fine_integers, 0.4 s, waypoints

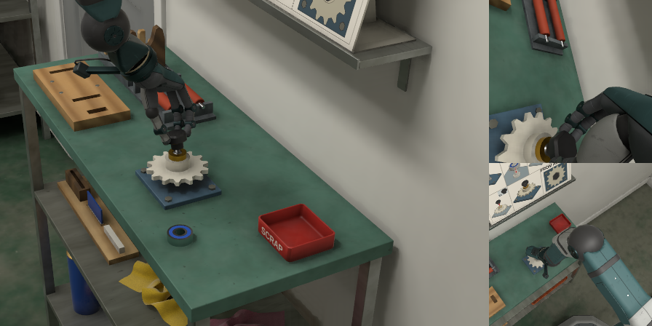R 603 67 104, 13 -33 -94, 82 57 -9, 30, tips 15 25 124, 24 69 125, 6 70 126. Camera 243 -1117 789, 33 79 -52, 93 -37 3
60322,6729,10363,12969,25395,-3482,2973,1549,2461,12359,2437,6854,12546,595,7013,12555

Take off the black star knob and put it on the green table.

60450,6358,11056,13024,25356,-3471,1545,1736,5271,11381,2155,5284,12119,579,5498,11942
